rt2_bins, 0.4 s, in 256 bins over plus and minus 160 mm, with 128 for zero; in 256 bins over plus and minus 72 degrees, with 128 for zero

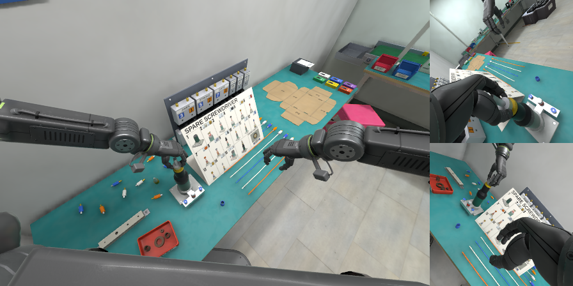R 402 -167 257, 0 0 -100, 50 87 0, 31, tips 13 18 105, 20 61 105, 5 61 105, -8 34 56, -18 33 50. L 397 158 220, -5 -1 -100, -46 89 1, 20, tips 15 -22 104, 20 -55 105, 5 -55 105, -9 -36 47, -18 -35 43. Base. Head 4 52. Camera 128 5 702, 61 5 -79, 8 -100 0

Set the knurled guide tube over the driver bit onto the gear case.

0 128 128 128 128 128 128 158 128 128 128 128 128 128 128 128 128 128 128 128 128 128 128 128 128 128 127 128 56 237 127 128 129 128 128 128 128 128 128 128 128 128 128 128 128 128 128 128 128 128
